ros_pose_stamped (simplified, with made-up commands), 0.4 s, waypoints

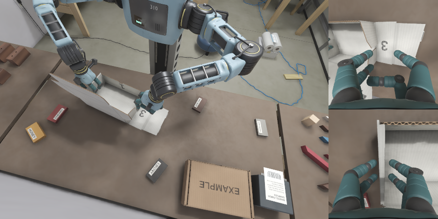R 479 -131 850, 0 0 -100, -2 100 0, 25, tips 19 -21 131, 19 20 131, -19 20 131, -19 -22 131. L 475 178 905, 1 -33 -94, -1 94 -33, 44, tips 19 30 131, 19 -30 131, -19 -30 131, -19 -22 93. Base. Camera 728 349 1489, -43 -15 -89, -43 90 6
right_pose: {position: {x: 0.4787, y: -0.1313, z: 0.8497}, orientation: {x: 0.008, y: -1.000, z: 0.001, w: 0.000}}
right_gripper: {position: 0.0245}
right_thumb: {thumb_x: 0.0189, thumb_y: -0.0207, thumb_z: 0.1312}
right_index: {index_x: 0.0186, index_y: 0.0200, index_z: 0.1315}
right_middle: {middle_x: -0.0186, middle_y: 0.0197, middle_z: 0.1314}
right_ring: {ring_x: -0.0186, ring_y: -0.0215, ring_z: 0.1312}
left_pose: {position: {x: 0.4749, y: 0.1779, z: 0.9047}, orientation: {x: -0.005, y: 0.986, z: -0.168, w: 0.003}}
left_gripper: {position: 0.0436}
left_thumb: {thumb_x: 0.0188, thumb_y: 0.0301, thumb_z: 0.1310}
left_index: {index_x: 0.0186, index_y: -0.0297, index_z: 0.1311}
left_middle: {middle_x: -0.0186, middle_y: -0.0303, middle_z: 0.1310}
left_ring: {ring_x: -0.0186, ring_y: -0.0217, ring_z: 0.0927}
base: {forward: 0.0000, left: 0.0000, turn_left: 0.000}

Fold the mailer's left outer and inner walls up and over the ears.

right_pose: {position: {x: 0.4808, y: -0.1328, z: 0.8302}, orientation: {x: 0.008, y: -1.000, z: 0.001, w: -0.001}}
right_gripper: {position: 0.0084}
right_thumb: {thumb_x: 0.0189, thumb_y: -0.0127, thumb_z: 0.1312}
right_index: {index_x: 0.0186, index_y: 0.0107, index_z: 0.1315}
right_middle: {middle_x: -0.0186, middle_y: 0.0103, middle_z: 0.1314}
right_ring: {ring_x: -0.0186, ring_y: -0.0137, ring_z: 0.1312}
left_pose: {position: {x: 0.4793, y: 0.2352, z: 0.9003}, orientation: {x: -0.008, y: 0.967, z: -0.253, w: 0.005}}
left_thumb: {thumb_x: 0.0188, thumb_y: 0.0303, thumb_z: 0.1310}
left_index: {index_x: 0.0186, index_y: -0.0301, index_z: 0.1315}
left_middle: {middle_x: -0.0186, middle_y: -0.0306, middle_z: 0.1313}
left_ring: {ring_x: -0.0186, ring_y: -0.0207, ring_z: 0.0849}
